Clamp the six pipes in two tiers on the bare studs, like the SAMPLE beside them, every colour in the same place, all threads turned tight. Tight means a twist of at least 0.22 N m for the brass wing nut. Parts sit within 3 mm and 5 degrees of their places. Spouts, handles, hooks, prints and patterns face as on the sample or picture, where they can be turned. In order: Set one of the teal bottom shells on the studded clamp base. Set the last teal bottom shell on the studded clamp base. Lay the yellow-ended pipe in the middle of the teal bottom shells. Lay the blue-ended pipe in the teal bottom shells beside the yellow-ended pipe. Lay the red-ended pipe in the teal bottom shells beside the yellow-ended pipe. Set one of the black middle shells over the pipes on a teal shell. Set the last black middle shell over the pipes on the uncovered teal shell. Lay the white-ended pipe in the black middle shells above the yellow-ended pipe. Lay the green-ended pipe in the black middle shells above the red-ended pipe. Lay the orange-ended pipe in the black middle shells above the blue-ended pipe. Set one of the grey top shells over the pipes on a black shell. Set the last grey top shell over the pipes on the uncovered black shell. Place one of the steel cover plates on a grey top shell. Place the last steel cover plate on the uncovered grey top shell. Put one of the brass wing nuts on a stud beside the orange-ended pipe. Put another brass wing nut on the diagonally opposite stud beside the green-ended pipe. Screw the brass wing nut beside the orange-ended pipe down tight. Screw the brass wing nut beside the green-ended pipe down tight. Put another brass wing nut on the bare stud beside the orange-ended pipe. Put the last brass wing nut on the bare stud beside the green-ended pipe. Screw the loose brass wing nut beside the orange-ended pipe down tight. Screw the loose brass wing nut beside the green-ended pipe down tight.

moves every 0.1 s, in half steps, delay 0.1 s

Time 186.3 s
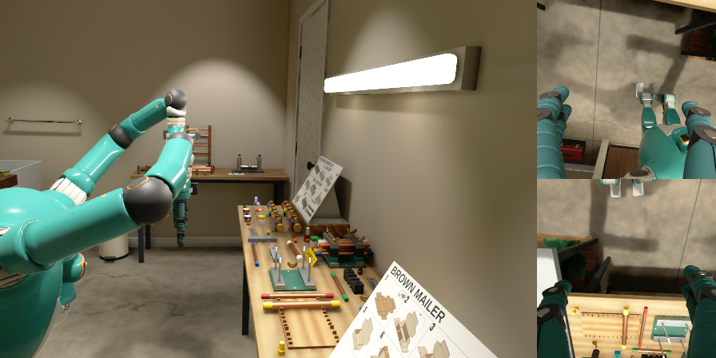C511 R445586511500600501478499598126t500425646i512574647m488574647e445546439 L424555587501600500521500402126t500575645i512426647m488426647e366533618

hold
R500494500e503504503 L498494500
R498480500e506506507 L498480499e496482499
R498462499500500498500e504498509 L498462499500500498500e495466497
R498450499e498486511 L496450499501500498500e495456495
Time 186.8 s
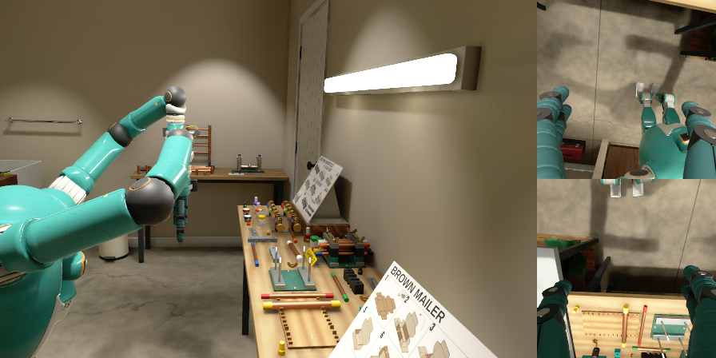C511 R445582511501600501478499598126t500425646i512574647m488574647e445547440 L424552587501600500521499402126t500575645i512426647m488426647e366531618

R498442500501500498500e495476512 L496440499501500498500e494450493
R498444500e490470509 L496444499e494450493
R498450499e487464505 L498450499e492452494
R498456500e484464504 L498456500500500500500e492456494
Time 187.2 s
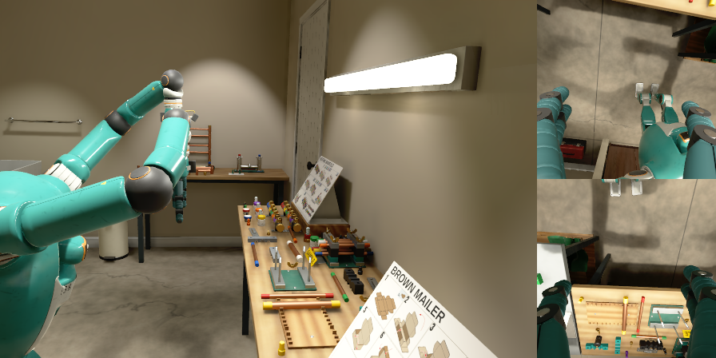C511 R444569511503600502478499598126t500425646i512574647m488574647e444542442 L422539587503600500521500402126t500575645i512426647m488426647e364520617

R500462500e482466504 L498462500e493460496
R498462500e479468505 L500462500e494460493
R500464500e475470506 L502464501e495460489
R502478501499500502500e472478505 L507476503e495466489
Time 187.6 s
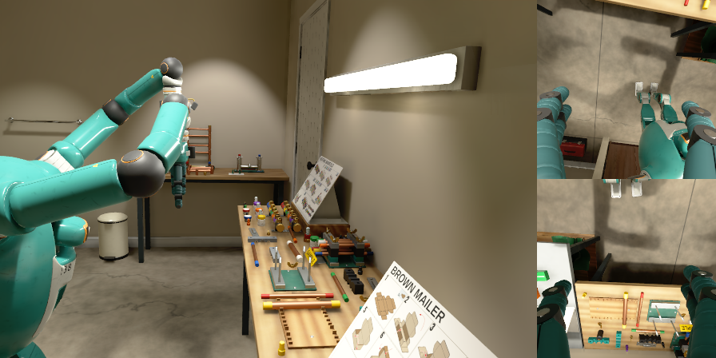C511 R444560511503600502478499598126t500425646i512574647m488574647e440534443 L422529587503600500521500402126t500575645i512426647m488426647e363511615

R506500501499500504500e479498507 L511498502499500504500e500478490
R507510503e493514506 L511510502
R506510501499500502500 L509512502
R502502500 L502502501
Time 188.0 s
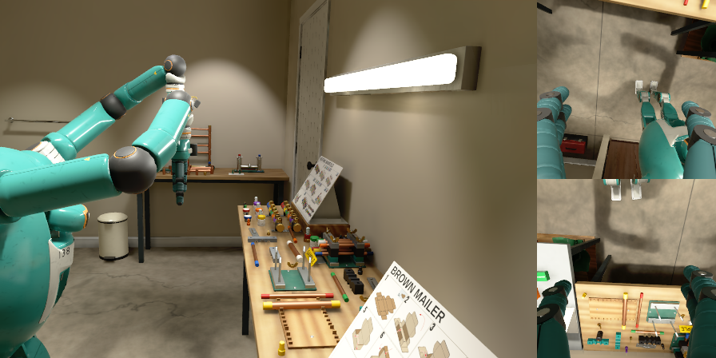C511 R445559511501600501478499598126t500425646i512574647m488574647e436532444 L424528587501600500521499402126t500575645i512426647m488426647e363505613

hold
hold
hold
hold
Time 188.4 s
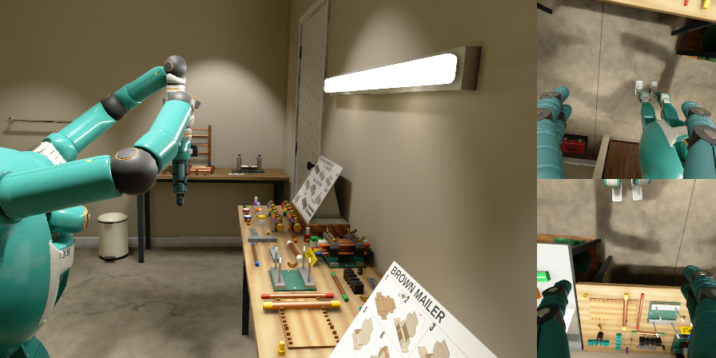C511 R445560511500600500478500598126t500425646i512574647m488574647e436533445 L424529587501600500521500402126t500575645i512426647m488426647e363506613

hold
hold
hold
hold
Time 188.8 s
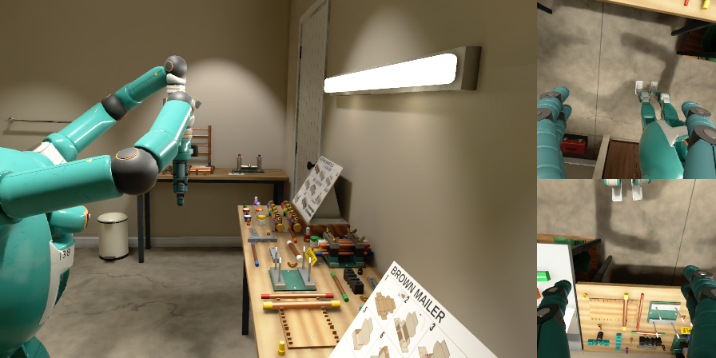C511 R445560511500600500478500598126t500425646i512574647m488574647e436533445 L424529587501600500521500402126t500575645i512426647m488426647e363506613

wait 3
Rt500507500i500493500m500493500 Lt500492500i500508500m500508500
R500500500t500512500i500488500m500488500e499490494 L500500500t500488500i500512500m500512500
Rt500511500i500489500m500489500e499490494 L500502500t500489500i500511500m500511500e496494499
Rt500509499i500490499m500490499 Lt500491500i500511500m500511500
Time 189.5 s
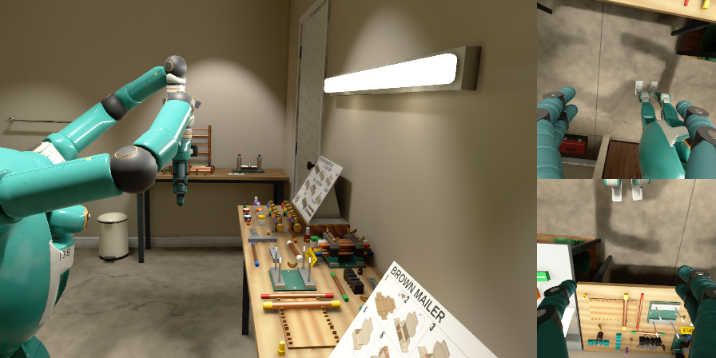C511 R445560511500600500478500598114t500434646i512565647m488565647e436532444 L424529587501600500521500402114t500566646i512435647m488435647e363506613

Rt500507500i500489500m500489500 Lt500493500i500511500m500511500
Rt500506500i500489500m500489500 Lt500494500i500511500m500511500
R500500500t500506500i500488500m500488500 Lt500494500i500511500m500511500
Rt500506500i500489500m500489500 Lt500494500i500511498m500511498 B504501500
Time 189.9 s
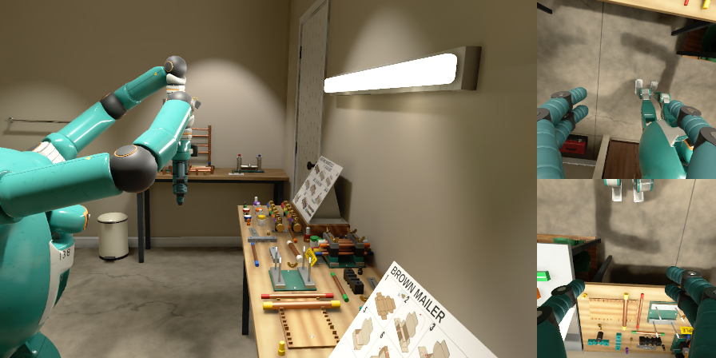C511 R445560511500600500478500598093t500442646i512552647m488552647e436532444 L424529587501600500521500402093t500557646i512448647m488448647e362505613

Rt500507500i500489500m500489500 Lt500493500i500511494m500511494 B511504501
Rt500508500i500488500m500488500 L502500501t500492500i500512489m500512489 B519507501
R505502505500500500500t500509500i500488500m500488500 Lt500491499i500513486m500513486 B526510501
R505502503t500509500i500495500m500495500 Lt500491495i500511489m500511489 B533513501
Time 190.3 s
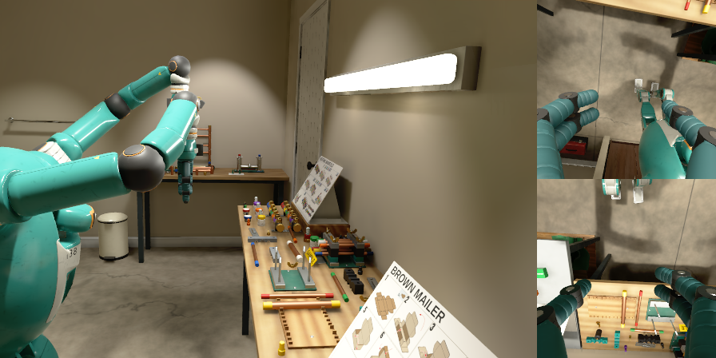C511 R448559513500600501478499598075t500449646i512541647m488541647e440532447 L427529589501600500521500402073t500551646i512461641m488461641e366505615

Rt500509500i500495500m500495500 Lt500491492i500510494m500510494 B540516502
Rt500509500i500496500m500496500 Lt500491488i500508498m500508498 B546518502
Rt500503500i500499500m500499500 Lt500488487 B551520503
Rt500507499i500493499m500493499 Lt500490491 B555521503
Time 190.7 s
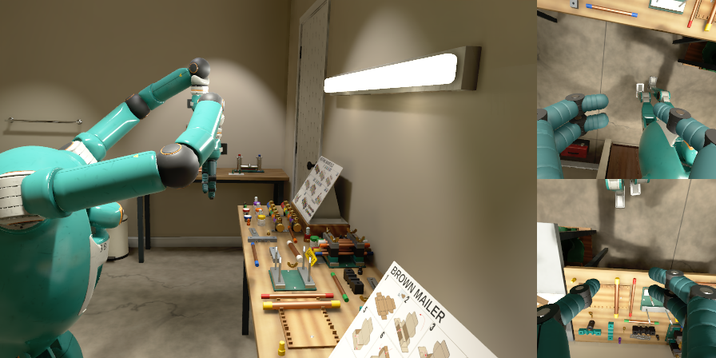C511 R466559526501600501477499597055t500461646i512533647m488533647e455532457 L444529602501600500522500402045t500537636i512475631m488475631e380505626

Rt500503500i500499500m500499500 Lt500492496 B559523503
Rt500505500i500499500m500499500 Lt500494499 B562524503
Rt500507499i500496499m500496499 Lt500501503 B564525503
Rt500503500i500501500m500501500 Lt500496500 B565525503
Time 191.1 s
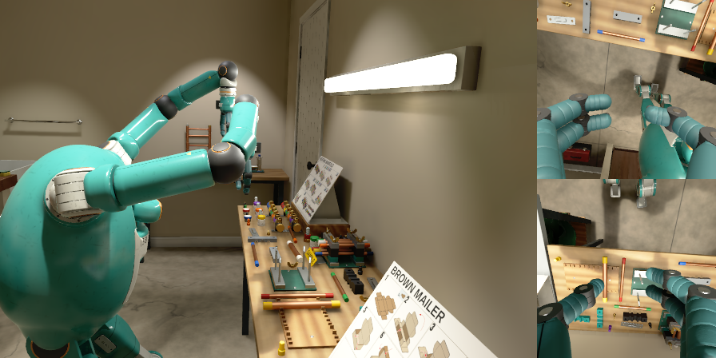C511 R489560543501600501477499597048t500466646i512531647m488531647e478532474 L467529619501600500523500403033t500527630i512477631m488477631e402505642

Rt500501500 B565525503
Lt500496498 B565525503
B563524503
B560523503
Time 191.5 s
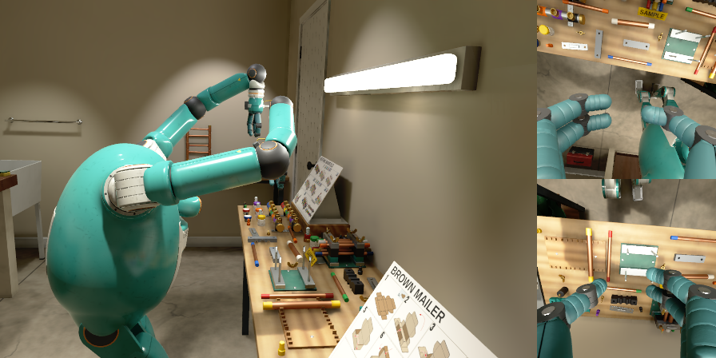C511 R515560562500600501476499597046t500468645i512531647m488531647e504532492 L492529638501600500524500403030t500524630i512477631m488477631e426505659

B557522503
B553521503
B548519502
B542516502
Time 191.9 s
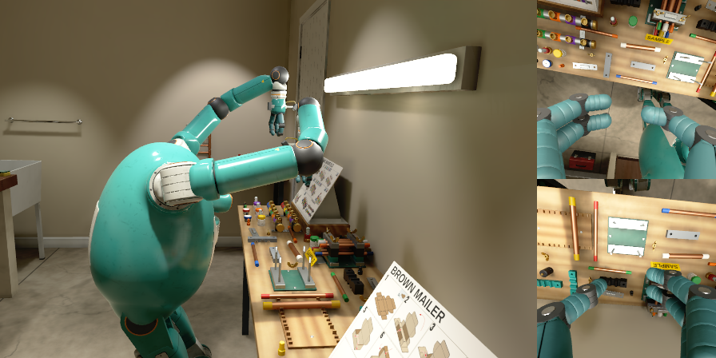C511 R536560578500600501475500597046t500468645i512531647m488531647e527532509 L512529654501600500525500403030t500524629i512477631m488477631e447505675

B536514502
B529511501
B522508501
B515505501
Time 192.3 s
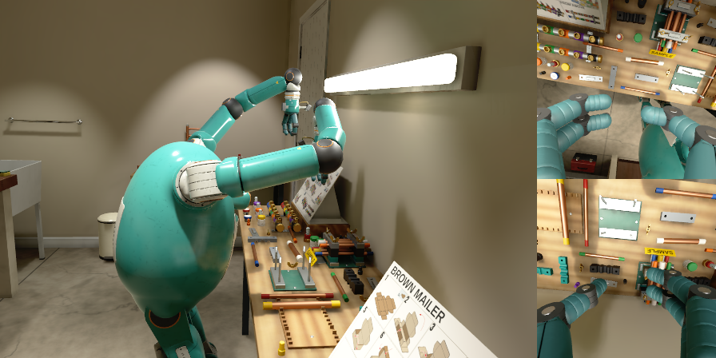C511 R549560588500600500474500597046t500468645i512531647m488531647e541532520 L525529664501600500525499403030t500524629i512477631m488477631e461505686

B507503500
hold
hold
hold
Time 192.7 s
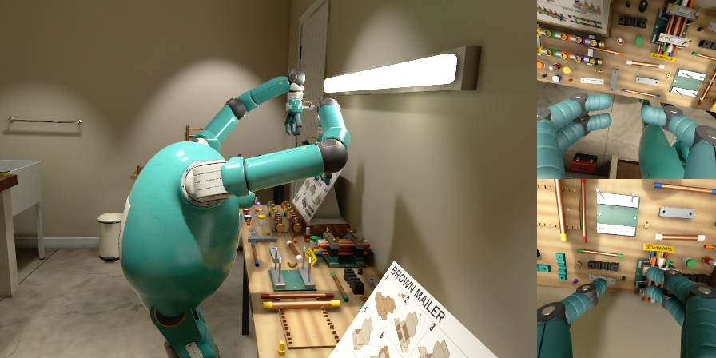C511 R551560589500600501474500597046t500468645i512531647m488531647e545532522 L527529665501600500525500403030t500524629i512477631m488477631e465505688

hold
hold
hold
hold
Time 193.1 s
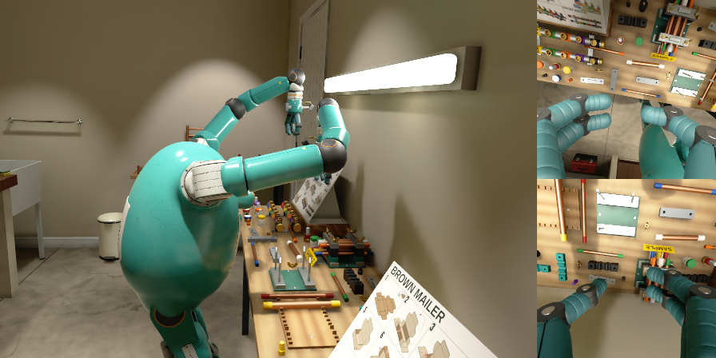C511 R551560589500600501474500597046t500468645i512531647m488531647e545532522 L527529665501600500525500403030t500524629i512477631m488477631e464505688

R503486493e496482493 L495494497
R507478486e494466483 L492494494e491490496
R517492469e495466460 L485514489500496500500e480492503
R529520448500502500500e497478437 L477544483500488502500e473506517
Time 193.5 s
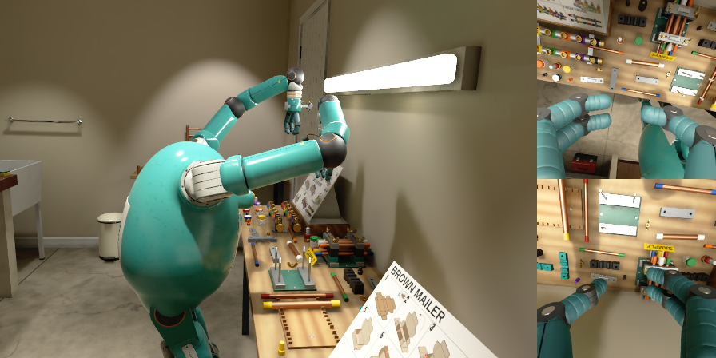C511 R552557587501600501474500597046t500468645i512531647m488531647e544528520 L526529664501600500525500403030t500524629i512477631m488477631e463504688

R537548432500504500500e495484417 L470576478500478502500e469520526
R543572422500506500500e495504411 L465602475499470504500e466528531
R545586420500506500500e498532414 L463614474499462504500e470530528
R545590420500506500500e500546422 L463618474499456504500e476528522
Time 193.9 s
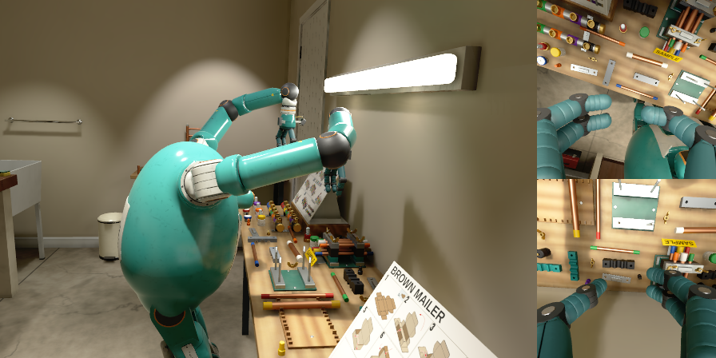C511 R560569572501600500477500597046t500468645i512531647m488531647e543525504 L519547659499600500543501410030t500524629i512477631m488477631e457508692

R545592421500506500500e495548427 L463618474499450506500e484530520
R545594421500508500500e490548432 L463618474501446506500
R545590421500508500500e487542437 L465616473503444505500
R543594420500506500500e487546444 L465620473501444506500
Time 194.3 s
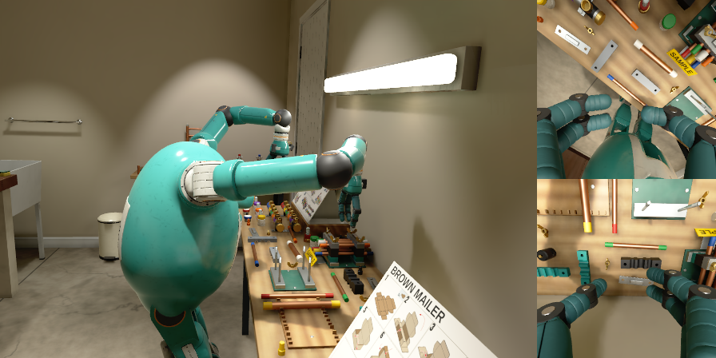C511 R569587556500600500482500598046t500468645i512531647m488531647e542536488 L512570654495600500570503429030t500524629i512477631m488477631e453514697

R543594422500506500500e486552450 L463620474502444508500
R544590424500508500500e484546457 L463616474504444507500
R540598425500508500500e485542464 L463620474506446507500
R537602432500506500500 L465620475505450505500
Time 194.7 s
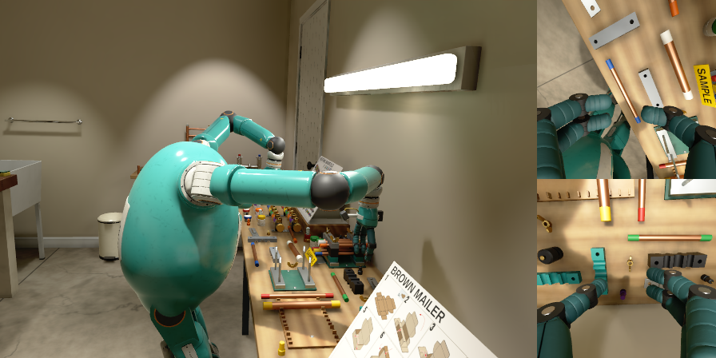C511 R579610537500600500487500599046t500468645i512531647m488531647e539546476 L503600647489599499594510469030t500524629i512477631m488477631e457519698

R533600441 L465620475505454503500
R526594453500502498500 L468618477505458505500
R516574472500502498500 L471612480505464503500
R507550488 L477602483502472501500
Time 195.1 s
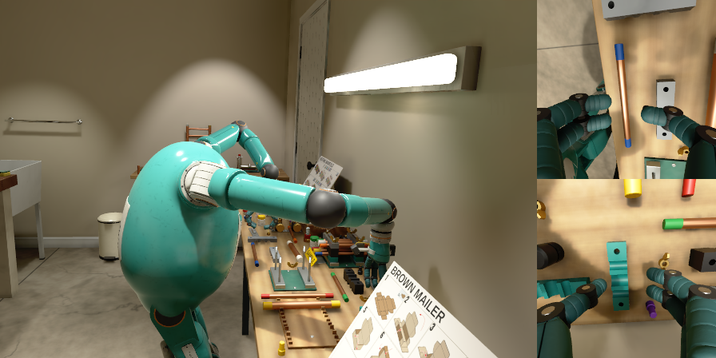C511 R585631525500600500490500599046t500468645i512531647m488531647e537556472 L495626642486599499599514502030t500524629i512477631m488477631e468529698

R503524497 L483578490500484502500e535546490
R500508500 L491552496
L498526499
hold
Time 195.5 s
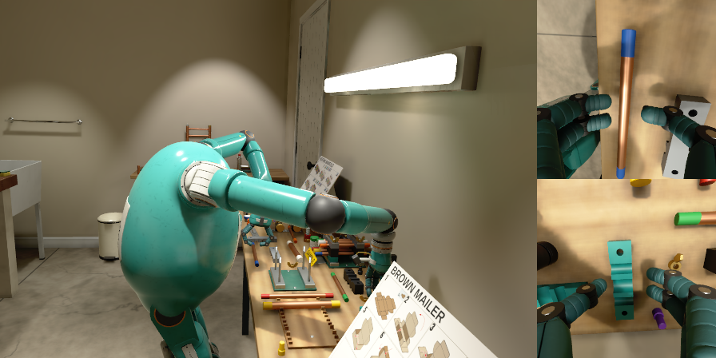C511 R586636524500600500490500600046t500468645i512531647m488531647e536559472 L492641640485599498598516512030t500524629i512477631m488477631e475540697

hold
hold
hold
R497520495t500504500i500496500m500496500
R494540491t500505500i500495500m500495500
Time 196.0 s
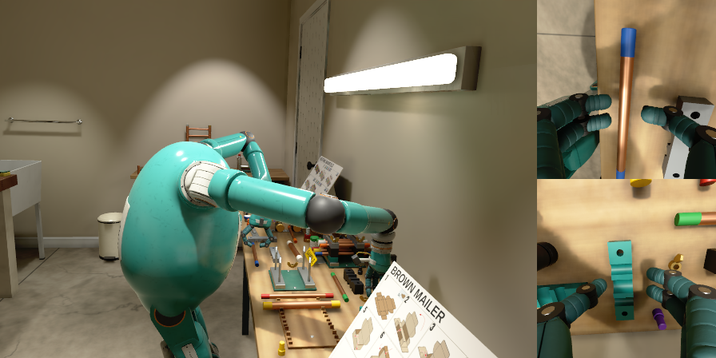C511 R586636524500600500490500600046t500468645i512531647m488531647e536559472 L492642640485599498598515512030t500524629i512477631m488477631e476541696

R494542493t500505500i500495500m500495500
R497530497t500505500i500495500m500495500
R498516499t500505500i500495500m500495500
Rt500505500i500495500m500495500
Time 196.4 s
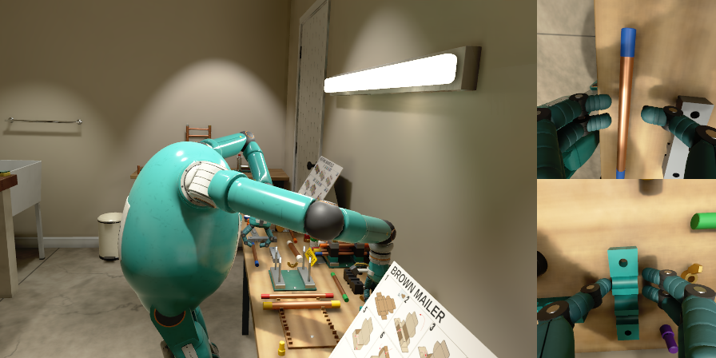C511 R585644522500600500490500599034t500474645i512525647m488525647e536563472 L492642640485599498598515512030t500524629i512477631m488477631e476541697

R500500500t500505500i500495500m500495500
Rt500505500i500495500m500495500
Rt500501500i500499500m500499500
Rt500507497i500495498m500496498
Rt500513495i500491497m500491497
R500500500t500516494i500488496m500489496
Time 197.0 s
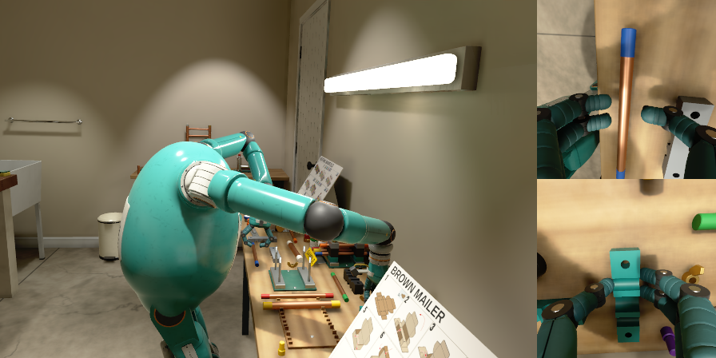C511 R585645522500600500490500600026t500478645i512521647m488521646e536563472 L492642640485599498598515512030t500524629i512477631m488477631e476541697

R500492500
R500482500i500488496m500488496
R495464505500502500500e501474498
R487448513500506500500
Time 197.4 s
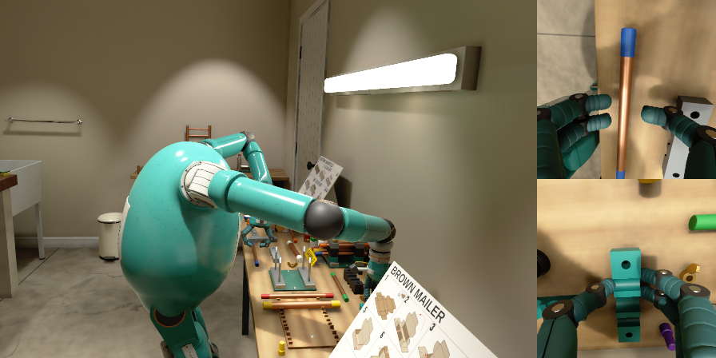C511 R585643522500600500490500599025t500479645i512521646m488521646e536562472 L492642640485599498598515512030t500524629i512477631m488477631e476541697

R467436535500522500500
R447432554498540500500
R434436569498554500500
R427446575500562500500
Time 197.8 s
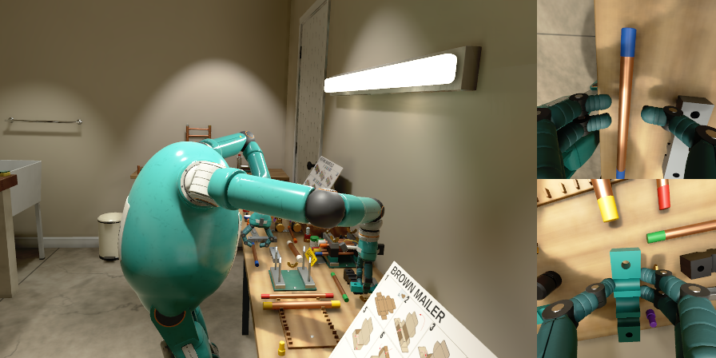C511 R578630529500600500507500600025t500479645i512521646m488521646e536555471 L492642640485599498598515512030t500524629i512477631m488477631e476540696

R427456575500566500500
R431462572500570500500
R433464571500570502500e520488542
R433466571500570502500e522486548
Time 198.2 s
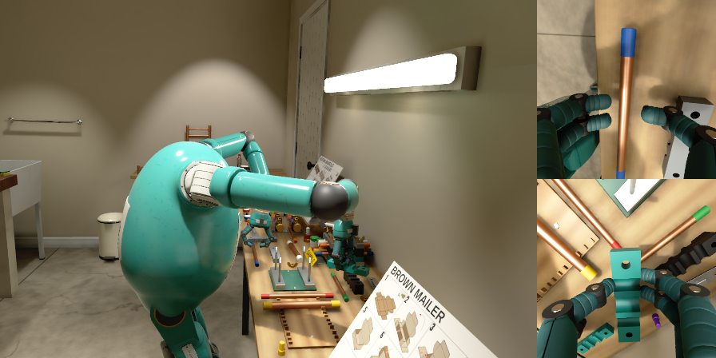C511 R560619548501600500558500581025t500479645i512521646m488521646e539552476 L492642640485599498598515512030t500524629i512477631m488477631e476540696

R429466572500570500500
R427466575498570500500
R422466580500566500500
R421474582500560500500
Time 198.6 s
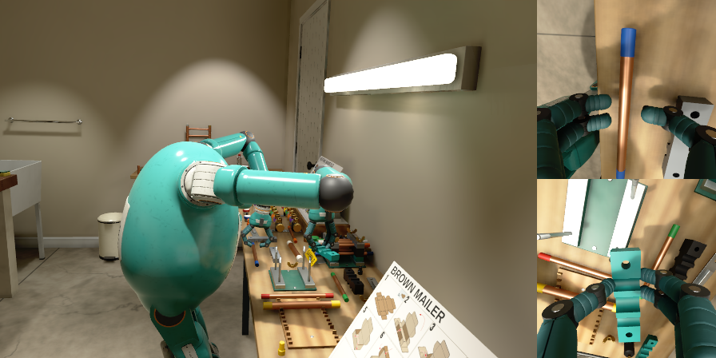C511 R545611564500600500591500542025t500479645i512521646m488521646e544550489 L492642640485599498598515512030t500524629i512477631m488477631e476541697

R427492575500548500500
R439508562500532500500
R460524540500516500500
R482530521
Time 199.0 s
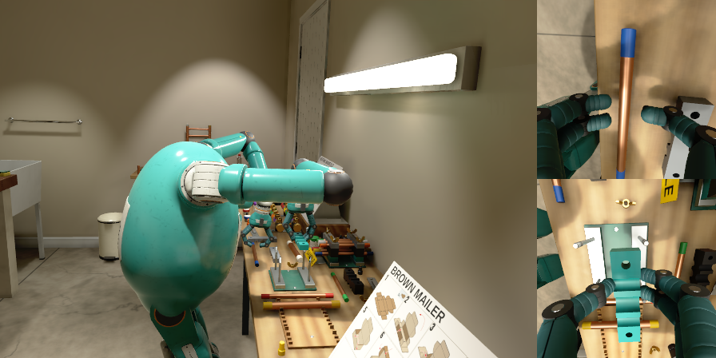C511 R530610579500600500599500513025t500479645i512521646m488521646e547550506 L492642640485599498598515512030t500524629i512477631m488477631e476541696

R493522506
hold
R500500500
hold
R504500501
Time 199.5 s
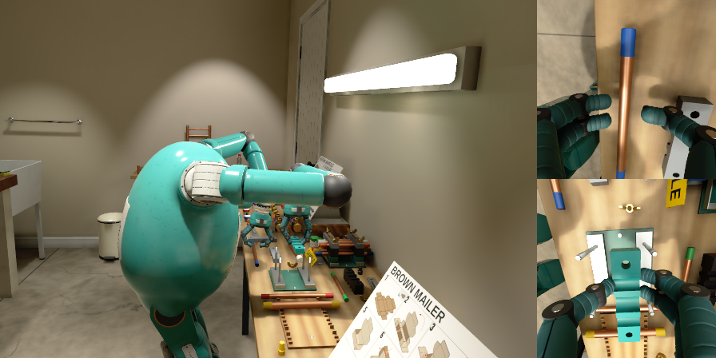C511 R529614581500600500599500512025t500479645i512521646m488521646e547553510 L492642640485599498598515512030t500524629i512477631m488477631e476540697

R521500503
R540502505500500498500
R543504506
R534504506498498499500
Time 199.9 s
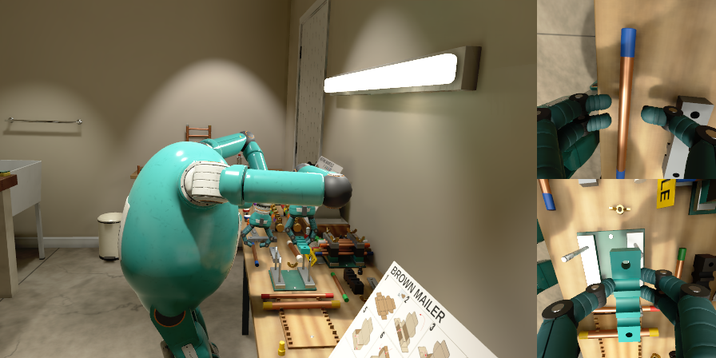C511 R533614582500600500599500512025t500479645i512521646m488521646e547553510 L492642640485599498598515512030t500524629i512477631m488477631e476541697

R519506504
R507508503500500498500
R500510500
R500510500
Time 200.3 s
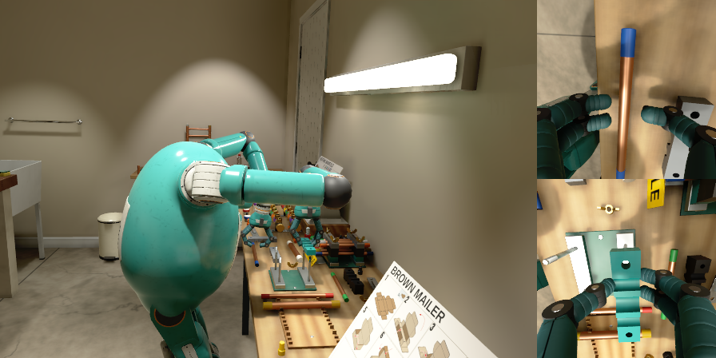C511 R538616582501600499599499512025t500479645i512521646m488521646e547554510 L492642640485599498598515512030t500524629i512477631m488477631e476541697

R500510500
R498510500e500498500
R498510500
R500510500
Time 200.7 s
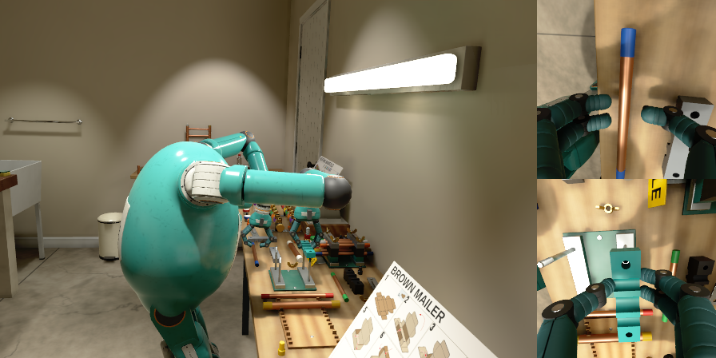C511 R538618582501600499599499512025t500479645i512521646m488521646e547554510 L492642640485599498598515512030t500524629i512477631m488477631e476541697

hold
hold
hold
R500514500
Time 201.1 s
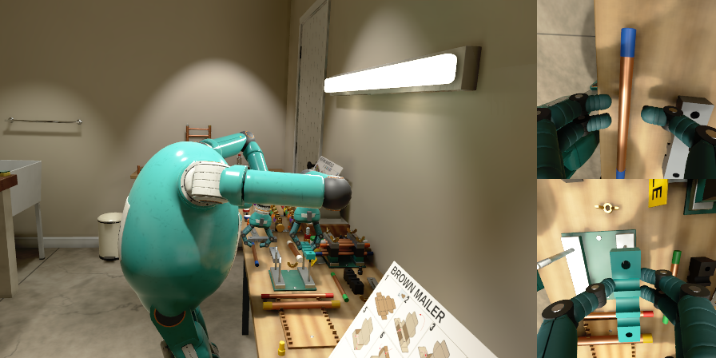C511 R538619582501600499599499512025t500479645i512521646m488521646e547555510 L492642640485599498598515512030t500524629i512477631m488477631e476541696

R500530500
R500550500
R500562502
R500566500
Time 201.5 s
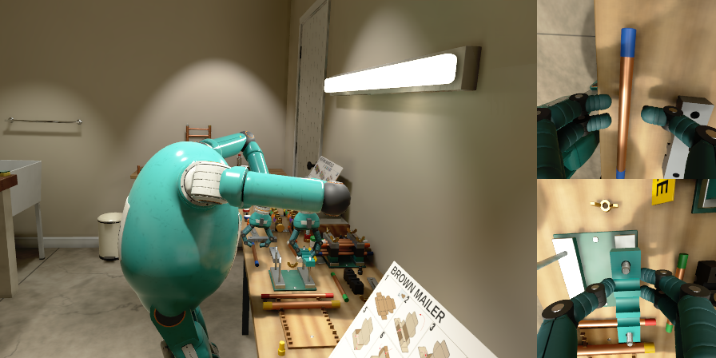C511 R538626582501600499599499512025t500479645i512521646m488521646e547558511 L492642640485599498598515512030t500524629i512477631m488477631e476540696

R500560500
R500544500
R500528500
R500512500
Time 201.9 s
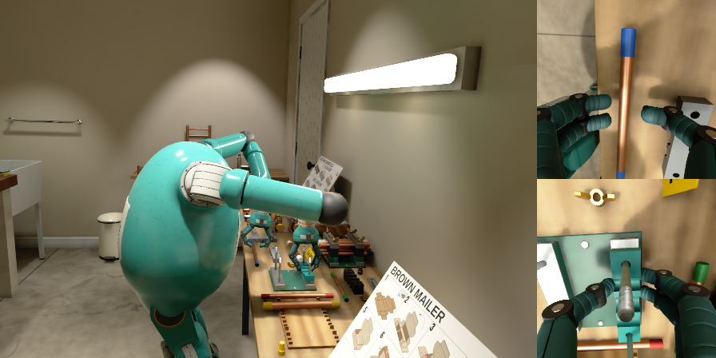C511 R538638582501600499599499512025t500479645i512521646m488521646e546566511 L492642640485599498598515512030t500524629i512477631m488477631e476541696

R500504500
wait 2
Rt500507498i500494499m500494499
R500500500t500499500i500499500m500499500
R500498500t500498500i500502500m500502500
Rt500497500i500503500m500503500
Rt500497500i500504500m500504500
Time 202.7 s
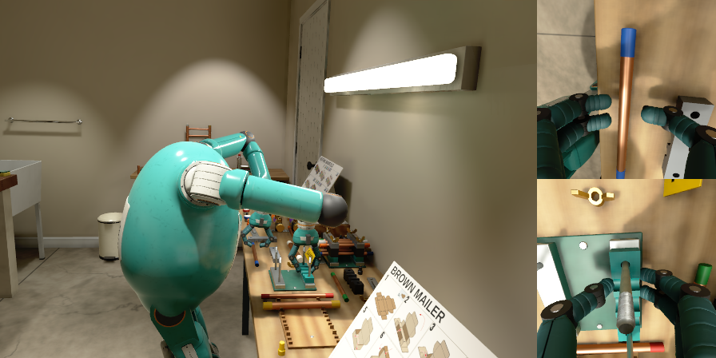C511 R538640582501600499599499512028t500477645i512522647m488522647e546567511 L492642640485599498598515512030t500524629i512477631m488477631e476541696

R500496500t500492500i500508500m500508500
R500478500
R500456500t500494500
R503428495e506452492
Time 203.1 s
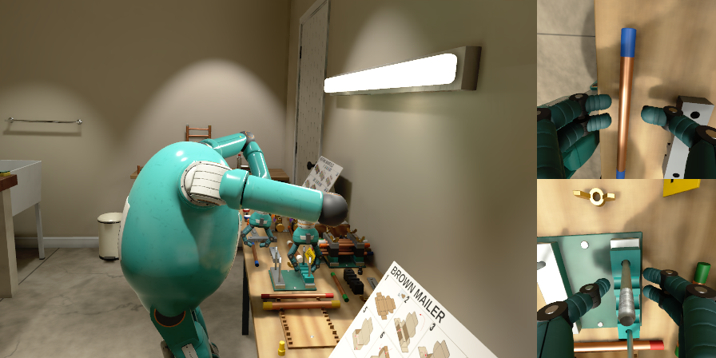C511 R538638582501600499599499512041t500471645i512529647m488528647e546566511 L492642640485599498598515512030t500524629i512477631m488477631e476541696

R509406488e508438482
R525402465i500501500m500501500e502438458
R541416439
R558442416500500502500
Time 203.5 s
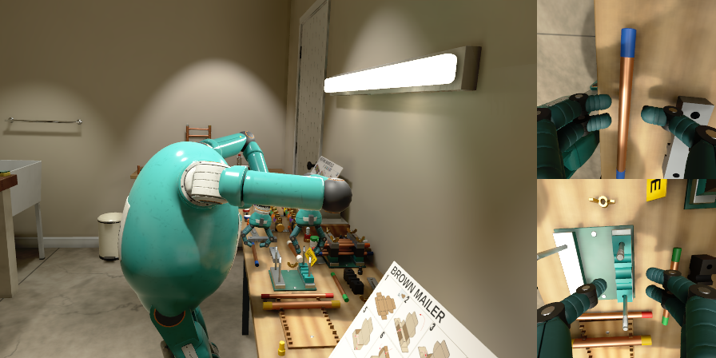C511 R540619579502600499599498512046t500468645i512531647m488531647e547554506 L492642640485599498598515512030t500524629i512477631m488477631e476541697

R567474402
R572498397
R574510394500500502500
R574518394
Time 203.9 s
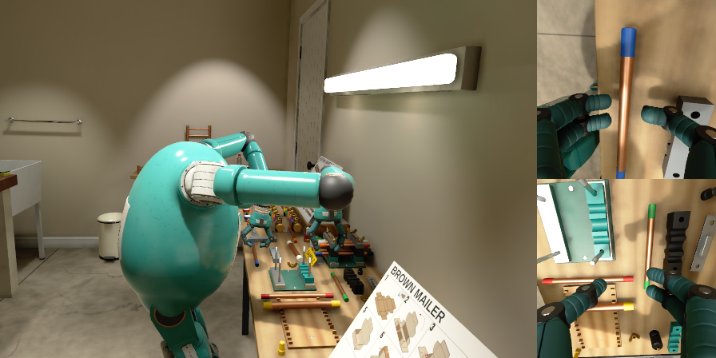C511 R552611561501600499599499512046t500468645i512531647m488531647e543549486 L492642640485599498598515512030t500524629i512477631m488477631e476541696

R574522394500502500500e467494432
R574522396
R574522396502500500500
R572522397
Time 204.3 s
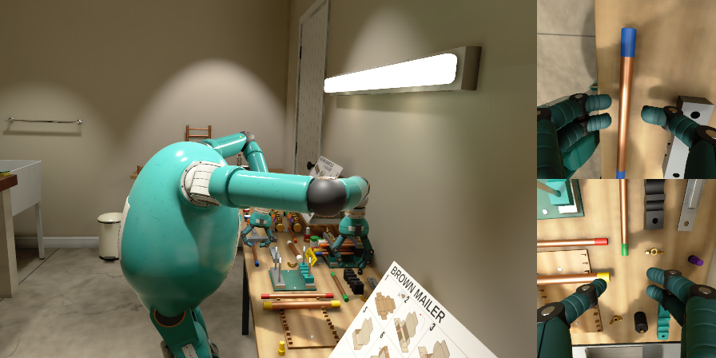C511 R570616535500600499599500511046t500468645i512531647m488531647e536549471 L492642640485599498598515512030t500524629i512477631m488477631e476541697

R572522395
R570528397500500500500
R569536401e494512493
R563546411e502518501
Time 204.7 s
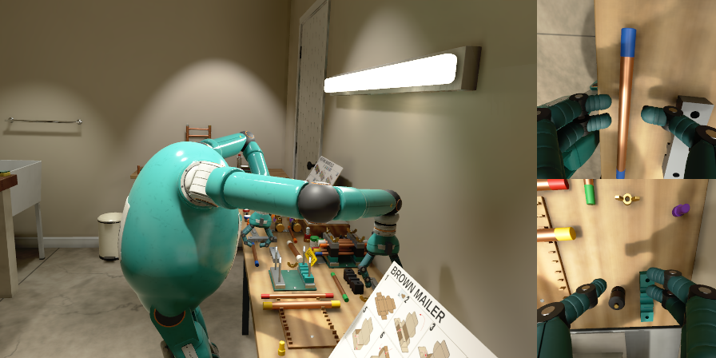C511 R586621512500600500599500511046t500468645i512531647m488531647e531551464 L492642640485599498598515512030t500524629i512477631m488477631e476541697

R552554426e506526509
R532556453500500500500
R518540479
R504528493
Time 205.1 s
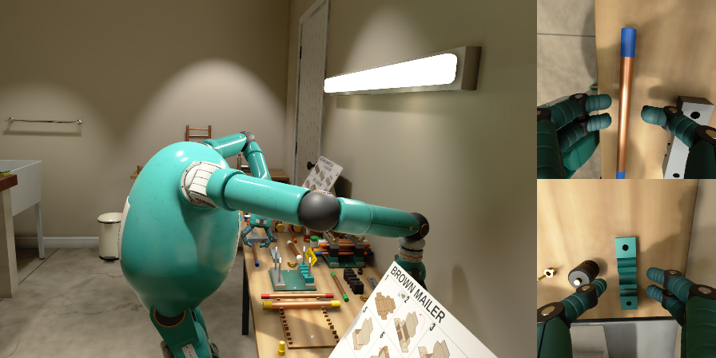C511 R597632496499600500599501512046t500468645i512531647m488531647e532556465 L492641640485599498598515512030t500524629i512477631m488477631e476540697

hold
hold
hold
R497504495t500504500i500496500m500496500
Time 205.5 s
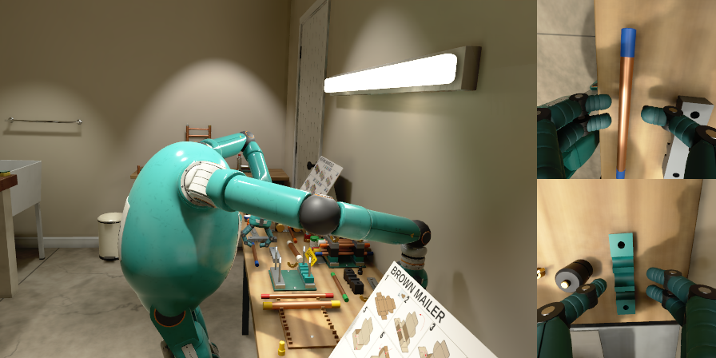C511 R598635495500600500599500512046t500468645i512531647m488531647e533558466 L492642640485599498598515512030t500524629i512477631m488477631e476540697

R497510486t500505500i500495500m500495500
R499526471t500505500i500495500m500495500
R503538462t500505500i500495500m500495500
R504538472t500505500i500495500m500495500
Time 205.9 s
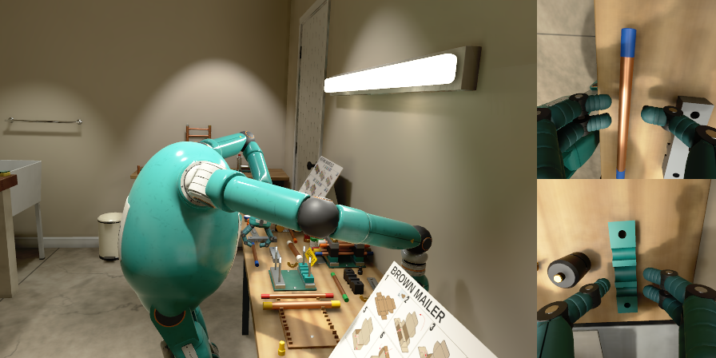C511 R598639490500600500599500512037t500473645i512527647m488527647e532559465 L492642640485599498598515512030t500524629i512477631m488477631e476540697

R503530487500500498500t500505500i500495500m500495500
R501516496t500505500i500495500m500495500
Rt500505500i500495500m500495500
Rt500499500i500495500m500501500
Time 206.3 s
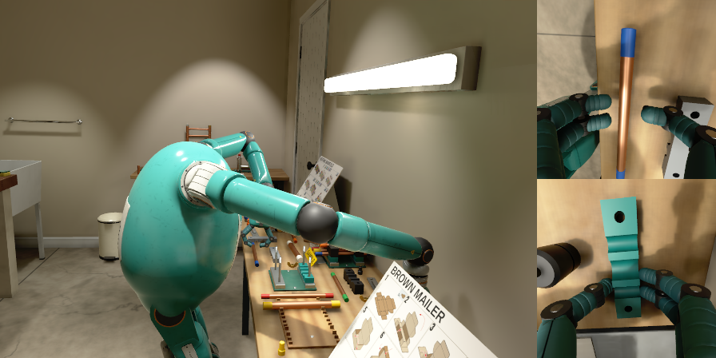C511 R598644487501600500599499512027t500477646i512522647m488522647e532562465 L492642640485599498598515512030t500524629i512477631m488477631e476541697

Rt500505498i500496499m500496499
Rt500511496i500493497m500492497
R500500500t500517494i500490496m500488496
R500492500
R500480500i500489497
